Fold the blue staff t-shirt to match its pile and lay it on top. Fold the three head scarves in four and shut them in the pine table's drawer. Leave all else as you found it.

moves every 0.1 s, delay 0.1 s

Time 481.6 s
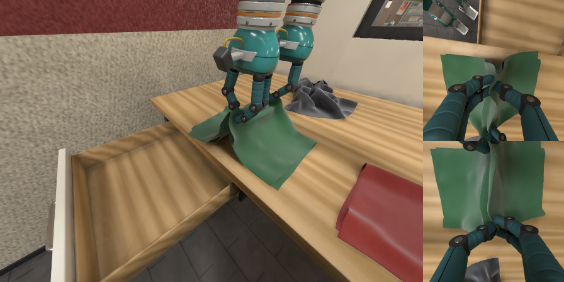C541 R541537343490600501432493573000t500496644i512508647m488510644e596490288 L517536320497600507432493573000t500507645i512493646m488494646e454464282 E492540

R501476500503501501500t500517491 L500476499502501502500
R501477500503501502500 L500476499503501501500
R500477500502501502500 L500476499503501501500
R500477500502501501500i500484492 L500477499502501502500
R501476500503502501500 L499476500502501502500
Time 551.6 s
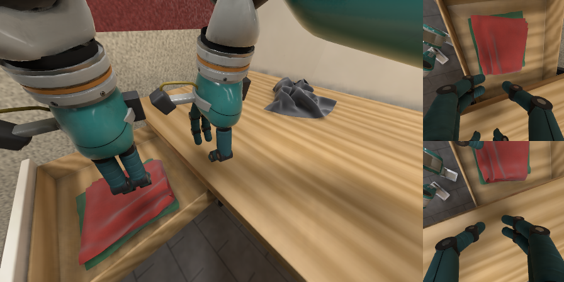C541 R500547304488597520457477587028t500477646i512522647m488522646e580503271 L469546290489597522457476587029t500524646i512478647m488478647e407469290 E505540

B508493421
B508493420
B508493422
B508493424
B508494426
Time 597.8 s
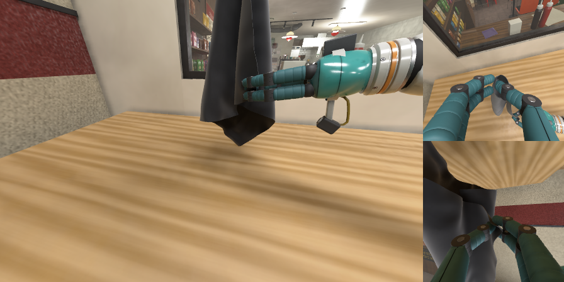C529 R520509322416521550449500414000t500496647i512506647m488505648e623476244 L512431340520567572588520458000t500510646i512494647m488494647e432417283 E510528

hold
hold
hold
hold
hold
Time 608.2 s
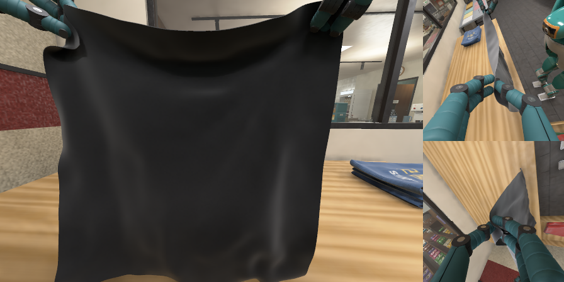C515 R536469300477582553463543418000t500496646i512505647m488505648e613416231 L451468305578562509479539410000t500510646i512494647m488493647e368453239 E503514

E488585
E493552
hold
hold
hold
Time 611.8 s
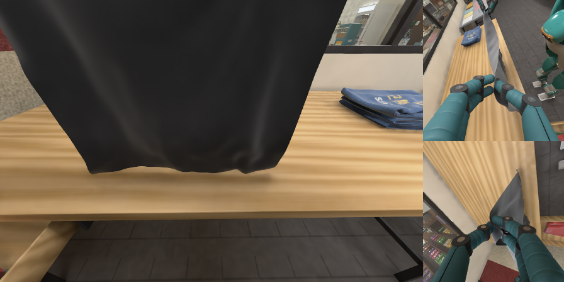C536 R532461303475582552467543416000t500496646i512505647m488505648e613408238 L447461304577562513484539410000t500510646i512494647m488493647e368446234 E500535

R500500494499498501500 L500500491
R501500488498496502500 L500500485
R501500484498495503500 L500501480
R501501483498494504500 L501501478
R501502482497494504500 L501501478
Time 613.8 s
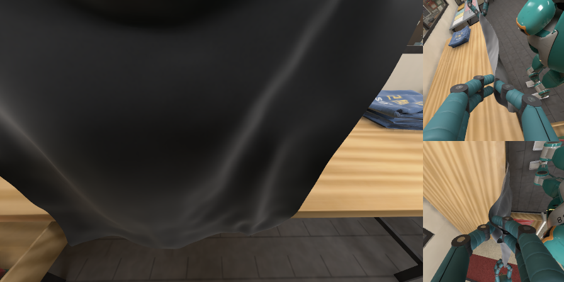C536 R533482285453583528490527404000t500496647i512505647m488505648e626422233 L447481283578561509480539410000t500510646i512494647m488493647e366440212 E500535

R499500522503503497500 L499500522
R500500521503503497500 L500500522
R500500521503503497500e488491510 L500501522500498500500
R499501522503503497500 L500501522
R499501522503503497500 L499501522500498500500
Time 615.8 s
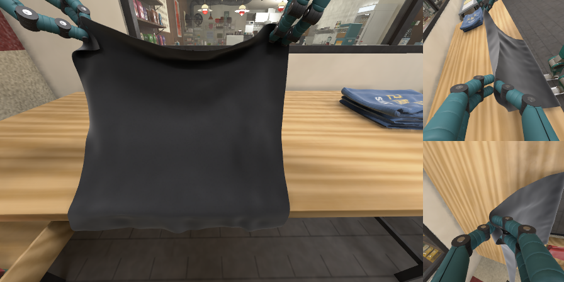C536 R531496330476587544485542410000t500496646i512505647m488505649e602418262 L447496328575564517486540409000t500510646i512494647m488493647e373460250 E500535

R500512518501500498500 L499512518
R500511518 L499512518
R499512518501499499500 L500513518500499501500e510505514
R499512518502499499500 L500512518e510504514
R500512518 L500511518501499501500
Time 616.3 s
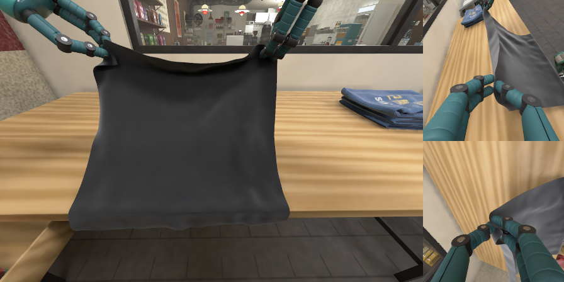C536 R531503340479587546486544411000t500496646i512505647m488505649e596422269 L446503338574565518486540410000t500510646i512494647m488493647e378465258 E500535

R500513518501500499500 L500514518
R499512518502499499500 L500512518501499501500
R500513518 L500513517
R500513517502500499500 L500513517501499501500
R500514517502499499500 L500514517501499502500
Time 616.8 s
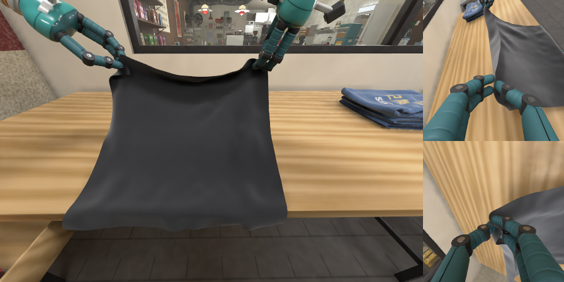C536 R531510350480586547488546412000t500496646i512505647m488505649e592428275 L446509348573566519487541410000t500510646i512494647m488493647e384469265 E500535

R500513516e491510509 L499513516
R500510513 L499510513500499501500
R500506508501500499500 L500506508
R499503503 L500503504
R500501501 L500501501
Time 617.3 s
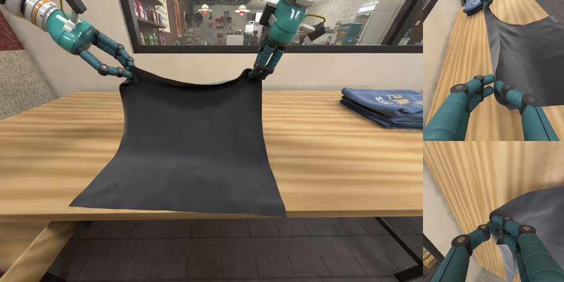C536 R531516357481585549490548413000t500496646i512505647m488505649e588433279 L446515356571567521487541410000t500510646i512494647m488493647e390473270 E500535

hold
hold
hold
hold
R500499500
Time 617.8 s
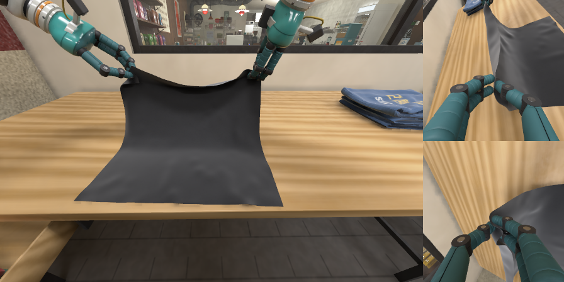C536 R531516358481585549490548413000t500496646i512505647m488505649e587433279 L446516356571567521487542410000t500510646i512494647m488493647e390473271 E500535

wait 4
R500500501 L499500501
R500500503 L499500502
R500500505 L500500503
R500500507 L499500504
R501500508 L498499505
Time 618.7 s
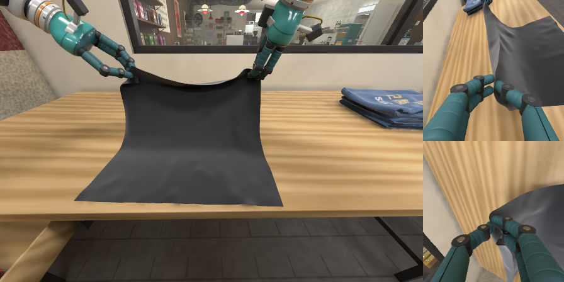C536 R531516359481585549490548413000t500496646i512505647m488505649e587434280 L446516357571567521487542410000t500510646i512494647m488493647e391473271 E500535

R501500508 L498499506
R500500508 L499500505
R499500508 L499500505
R500500508 L498500505
R500500508 L498500505
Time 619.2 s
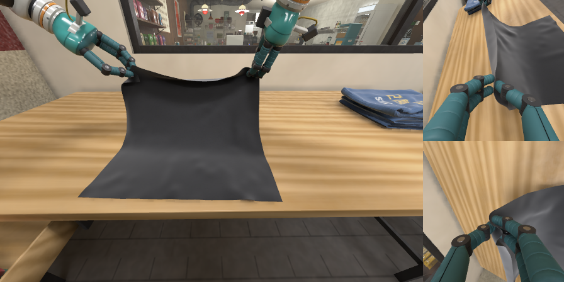C536 R531516364481585549490548413000t500496646i512505647m488505649e586437281 L445515360571567521487542410000t500510646i512494647m488493647e394473274 E500535

R500500508 L499500505
R501499508501500500500 L499500505
R501500506 L499500504
R500500503 L499500502
R499500501
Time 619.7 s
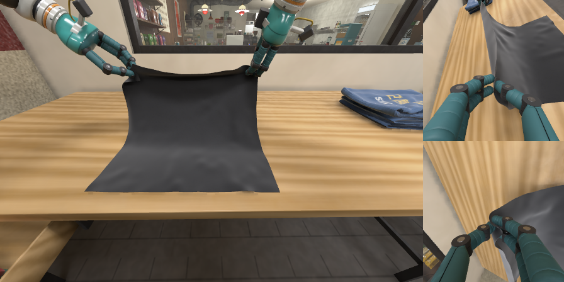C536 R531516368481585550490549413000t500496646i512505647m488505649e585439283 L444515363571567521487542410000t500510646i512494647m488493647e397474276 E500535

hold
hold
hold
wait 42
R501502497 L500501498500501500500
R501503492 L501502495500501501500
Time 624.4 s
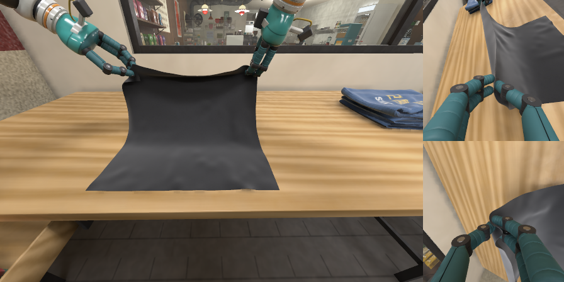C536 R531516368481585550490549413000t500496646i512505647m488505649e584440283 L444515363571567521487542410000t500510646i512494647m488493647e397474276 E500535

R501505486501499500500e504491495 L501504491499502503500
R501508482 L501506488499503505500
R501509480501499500500 L501506486500503505500
R502510480501500500500 L501508486500503505500e489494493
R501508480502500500500 L501507486500503505500
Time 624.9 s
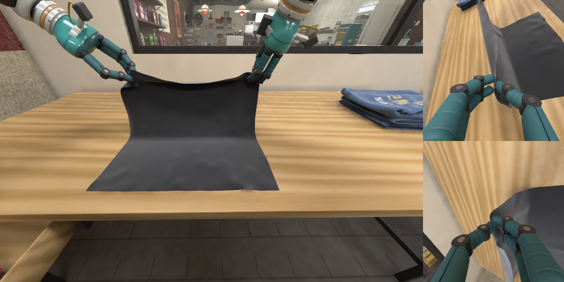C536 R532520360480584551491550414000t500496646i512505647m488505649e587436280 L445518357568571517481540410000t500510646i512494647m488493647e394473273 E500535

R501508480 L501506485499503505500
R501508480501499500500 L501507484499503505500
R501509480501499500500 L501508484500503505500
R501509480502499500500e507499496 L501507484500503506500
R501509480 L501507483499504507500
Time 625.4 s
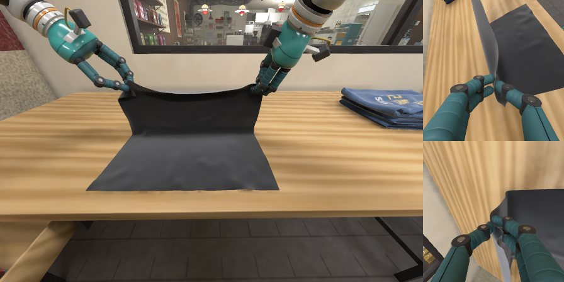C536 R532524349480582553492553415000t500496646i512505647m488505649e591433278 L445523349561578514472537412000t500510646i512494647m488493647e389470269 E500535

R501508480502500500500 L501507482499504508500
R502509480502500499500 L502508482499504508500
R501508480502499499500 L502507482500503508500
R500508480502499500500 L502507481500503508500
R500509480502500500500 L501508481499504507500
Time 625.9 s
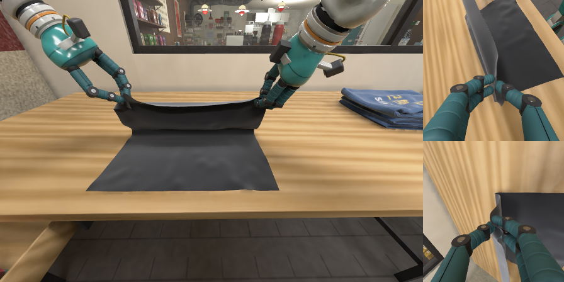C536 R533529338480580556493556417000t500496646i512505647m488505649e596436276 L446527339550586509461532413000t500510646i512494647m488493647e385467266 E500535

R500509480502500499500 L501509481499504507500
R501510481502499499500 L501509481499504508500e497492497
R500510481503499500500 L501509481499504508500e498491498
R500510481503500500500 L501509482500504508500
R501510481502500499500t500512494 L501509482500505508500
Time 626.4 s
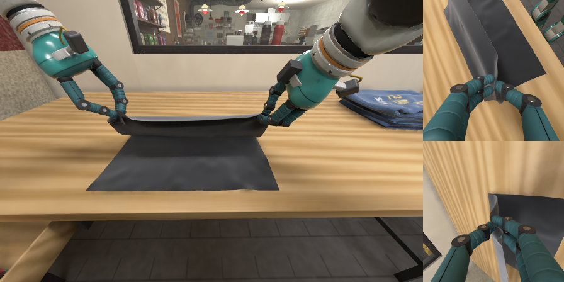C536 R533534327480578559494560420000t500496646i512505647m488505649e601442276 L446532328538593505451524416000t500510646i512494647m488493647e383464264 E500535

R501511482502500499500 L501510483499505508500
R500512482503500499500 L500511483499505508500
R500513482503500499500 L501511483500505507500
R500513483502500499500 L501511483500505508500
R500513483502500499500 L500512483499505508500
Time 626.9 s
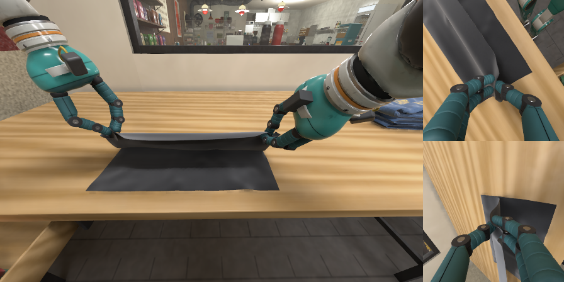C536 R533540317481575563495564423000t500496646i512505647m488505649e603450277 L446538318524597502440516421000t500510646i512494647m488493647e383462264 E500535

R500514483503500499500 L501513484499505508500
R500515484503500499500 L501514484497504510500
R500515485502499498500 L501514485495503511500
R500516485502499498500 L501515486495503512500
R501516487503500498500 L501515487495503511500
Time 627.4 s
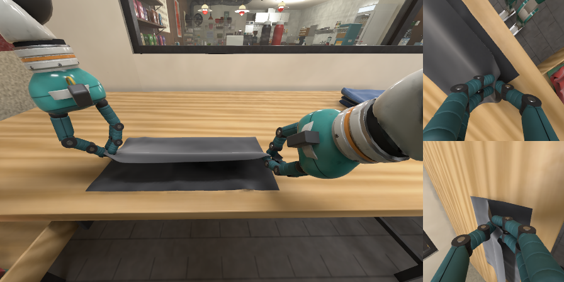C536 R533548308482573566497567426000t500496646i512505647m488505649e602460279 L446546309506600496432502426000t500510646i512494647m488493647e386464267 E500535

R501512490 L501512490496503509500
R500507494501499499500 L500508494497502506500
R500504497 L499504497
hold
hold
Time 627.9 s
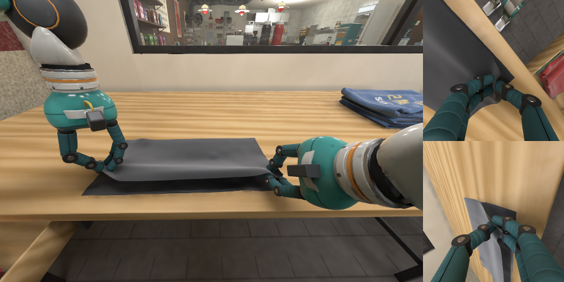C536 R533554303483571568500569428000t500496646i512505647m488505649e600467280 L446551304492599490430488430000t500510646i512494647m488493647e392466272 E500535

hold
L500501500499500501500
L501501500498500503500
L502501500496499505500
L503501500494500506500
L503501501493500507500e518500512
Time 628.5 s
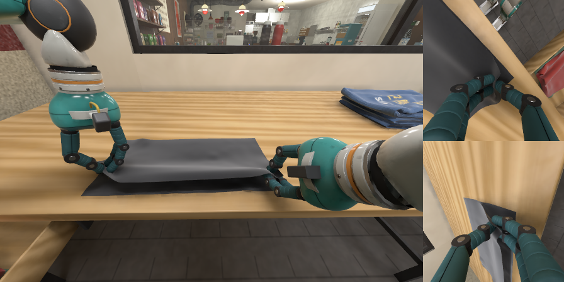C536 R533554303483571568500569428000t500496646i512505647m488505649e601468280 L447551304488598487431482430000t500510646i512494647m488493647e395467274 E500535

L503502501493500507500
L503502500494500507500
L503502500494500507500
L503501500494500507500
L503501500494500506500
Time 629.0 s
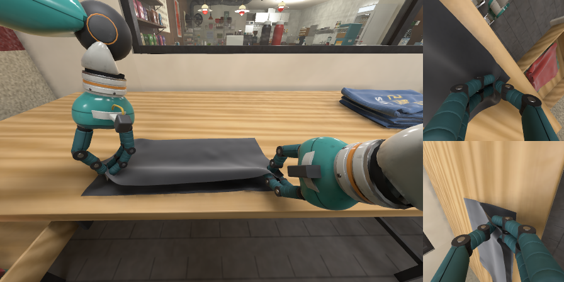C536 R533554303483571568500569428000t500496646i512505647m488505649e601467280 L448552304476594475435465433000t500510646i512494647m488493647e405468281 E500535

L503501500495500505500
L501501500497500504500
L500501500
hold
hold
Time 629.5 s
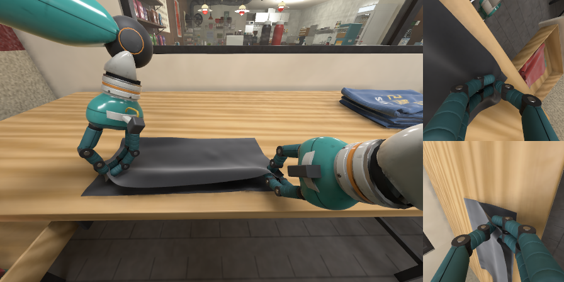C536 R533554303483571568500569428000t500496646i512505647m488505649e601467280 L449553304468589468438455436000t500510646i512494647m488493647e412470284 E500535

hold
L500500499
L499500498499500500500
L497501497
R499501500 L496501495499500501500
R499501500500501499500e494499503 L496501494498500501500
R499501500 L497502495498500501500
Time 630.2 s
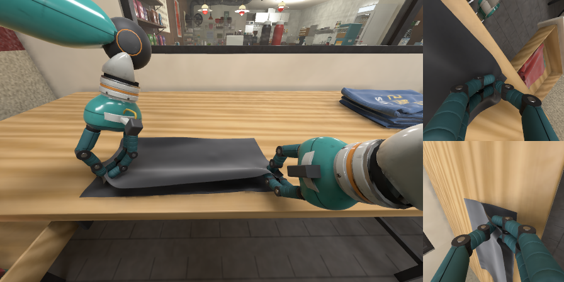C536 R532554303483571568500569428000t500496646i512505647m488505649e600468280 L448553303468589467438454436000t500510646i512494647m488493647e411470283 E500535

R500501500501500500500 L497504497
R501502500501500500500 L498505498
R502502500 L500504500501500499500
R502502500501500499500 L501504503502501498500
R502503500 L502505504503501498500
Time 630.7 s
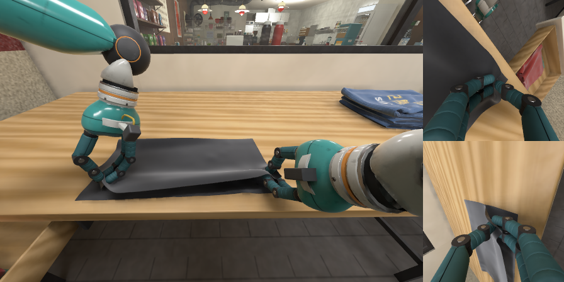C536 R532555303483570569500570429000t500496646i512505647m488505649e599468281 L447555301468588466438453437000t500510646i512494647m488493647e410472283 E500535

L502505504503500498500
R502502501501499500500 L502504503504500497500
L501504502505500496500
R501501499 L500504502506500495500
R500501499501500499500 L500503501506500494500
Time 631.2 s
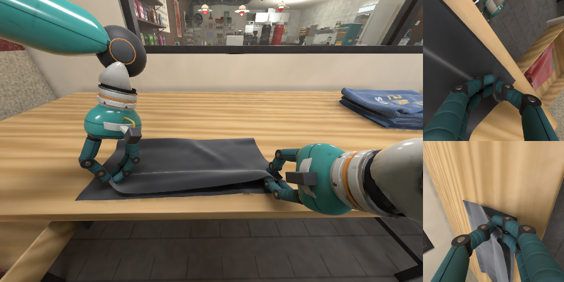C536 R533556304483569570501571430000t500496646i512505647m488505649e599469280 L448557303473592472435461434000t500510646i512494647m488493647e408472282 E500535

L500502501506500494500
R500501500 L500501501506500494500
R500501500501499500500 L500501500507500494500
L500502500506500494500
L500501500504500495500e490496494
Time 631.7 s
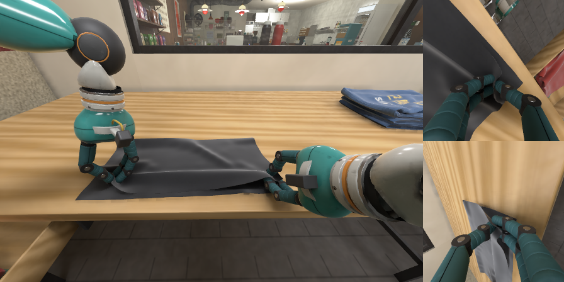C536 R533557303483569571502572431000t500496646i512505647m488505649e599470280 L449559304483597484432477430000t500510646i512494647m488493647e400471278 E500535

L500500500503500496500
L500500500502500498500
hold
hold
L500500500501501499500
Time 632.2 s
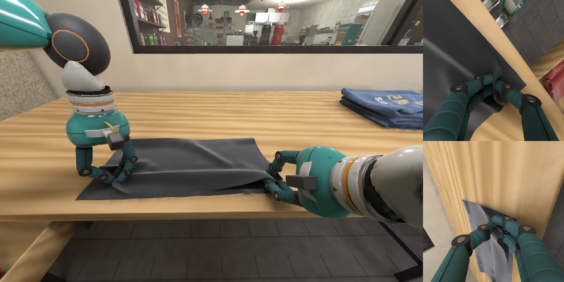C536 R533557303483568571502572431000t500496646i512505647m488505649e599470280 L449559304489599489431484430000t500510646i512494647m488493647e397470276 E500535

L500500500502501498500
R500500499 L499500499503502497500
L499501499504503496500
L499501499505503495500
L499501499505503495500
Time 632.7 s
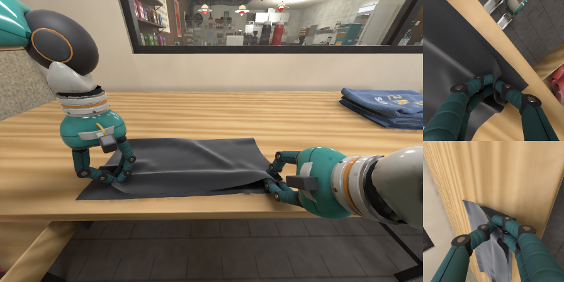C536 R533557303483568571502572431000t500496646i512505647m488505649e599470280 L449559303494600494428492431000t500510646i512494647m488493647e394470273 E500535

L499501500504502496500
L500500500503502497500
L500500499
hold
hold
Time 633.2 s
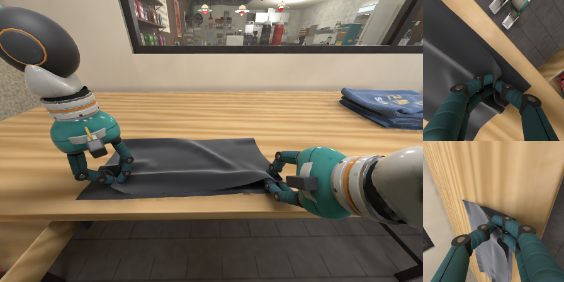C536 R533557303483568571502572431000t500496646i512505647m488505649e599471280 L449559303500600500425500434000t500510646i512494647m488493647e390470270 E500535

hold
hold
L500501500
L500502500
L500503500
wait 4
R500500501 L499502500t500491496i500506497m500507497
L498502499t500502498i500495499m500496499
L497502498t500514500i500484500m500484500
L497502498t500518500i500480500m500480500
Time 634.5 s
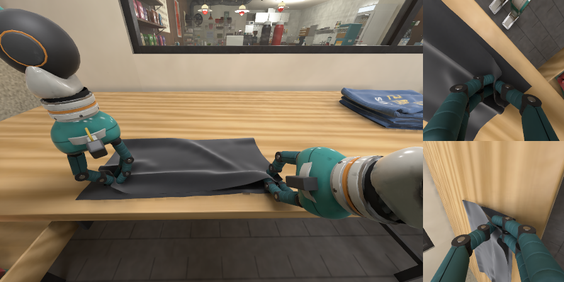C536 R533557303483568571502572431000t500496646i512505647m488505649e599471280 L449560303500600500425500434000t500510645i512493647m488493647e390470270 E500535

L497501498t500518501i500480500m500480500
L497502497t500514500i500484500m500484500
L497502497t500510500i500488500m500488500
L497501498m500492500
L498501498t500498500i500500501m500501500
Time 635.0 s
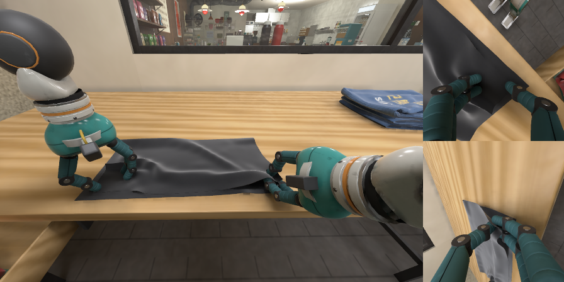C536 R533557303483568571502572431000t500496646i512505647m488505649e599471280 L447560302500600500425500434043t500531645i512471646m488471646e388470269 E500535

L498502498t500491499i500507500m500507500
L497502498t500487498i500511499m500511499
L497502497
L497502497t500493499i500507499m500507499
L497501497t500497500i500504500
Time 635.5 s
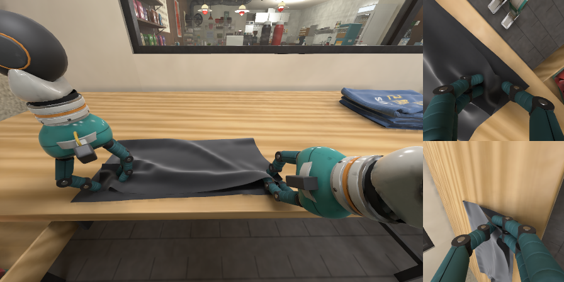C536 R533557303483568571502572431000t500496646i512505647m488505649e599471280 L446560301500600500425500434028t500521643i512476645m488477645e387470268 E500535

L497501498t500500501i500502501m500502501
hold
Lt500502501
hold
Li500501500
L499500499m500499500
L498496499
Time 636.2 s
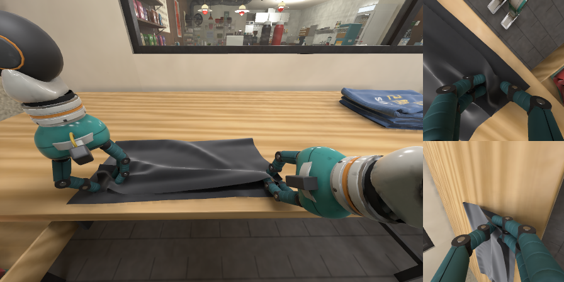C536 R533557303483568571502572431000t500496646i512505647m488505649e599471280 L445560301500600500425500434024t500520644i512478646m488480646e386469267 E500535

L499491500t500501500
L501486501500502500500t500506501i500496501m500495501
L501483501500505500500t500507501i500494501m500494501
L501483501500508500500t500506501
L502483502499510500500i500497500m500497500
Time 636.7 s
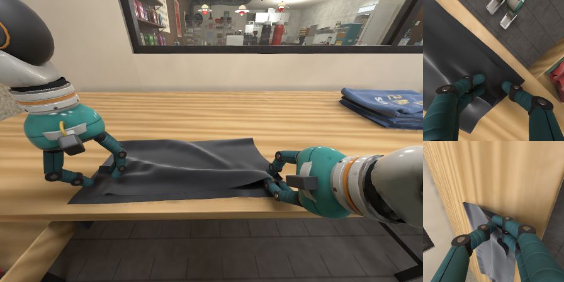C536 R533557303483568571502572431000t500496646i512505647m488505649e599470280 L445554300500600500423500436032t500525645i512476647m488476647e386466266 E500535

L503484503499510500500
L504486504500509500500
L503489503500507500500
L502494502500504500500
L501498501
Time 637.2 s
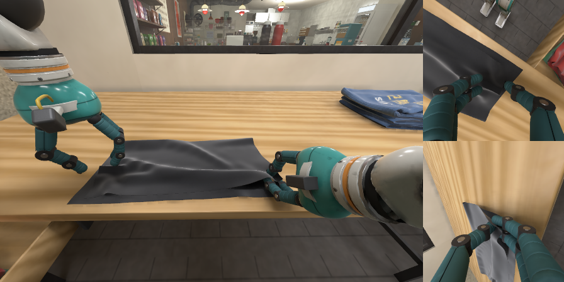C536 R533557303483568571502572431000t500496646i512505647m488505649e599470280 L446546302500600500413500451037t500528646i512473647m488473647e386462267 E500535

hold
L500500500
hold
R500500499
R499500498
R498501497
R498501496499499501500
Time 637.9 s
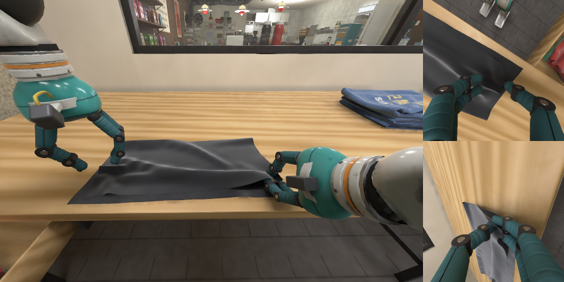C536 R533557303483568571502572431000t500496646i512505647m488505649e599471280 L447546302500600500412500452037t500528646i512473647m488473647e386462267 E500535

R497500496
R497500496499499501500
R497501495
hold
R499500498500500501500
